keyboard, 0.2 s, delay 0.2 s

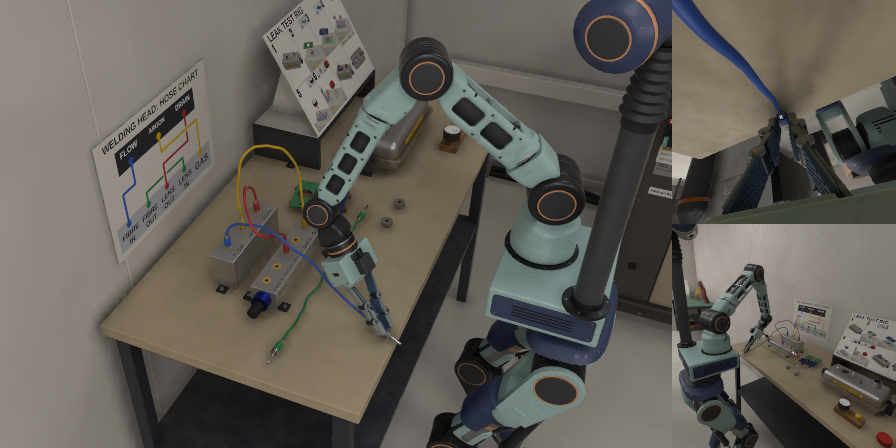R 100 1173 1113, 44 84 -33, 61 -1 79, 13. Base. Camera 1204, 0 63 78, 100 0 0

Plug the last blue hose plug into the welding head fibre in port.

> a24 r23 w12 i5 q1 j6 x13
